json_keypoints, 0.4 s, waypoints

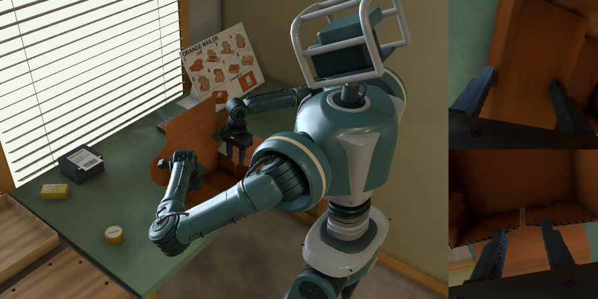R 467 -138 88, 1 0 -100, 100 1 1, 40. L 465 97 93, 21 -32 -92, 0 -94 33, 67. Base. Camera -378 972 1165, 50 -62 -60, -78 -63 0
{"right": {"points": [466.1, -137.9, 208.0, 437.0, -138.3, 87.7, 497.4, -137.8, 88.2]}, "left": {"points": [440.5, 136.0, 203.5, 465.6, 56.1, 107.1, 465.2, 138.3, 78.3]}, "base": [0.0, 0.0, 0.000]}

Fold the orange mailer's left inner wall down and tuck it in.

{"right": {"points": [465.7, -138.7, 201.5, 435.6, -139.3, 81.4, 496.7, -138.8, 81.6]}, "left": {"points": [440.6, 98.4, 184.9, 465.3, 51.8, 69.9, 465.1, 131.7, 65.4]}, "base": [-0.1, 0.1, 0.000]}
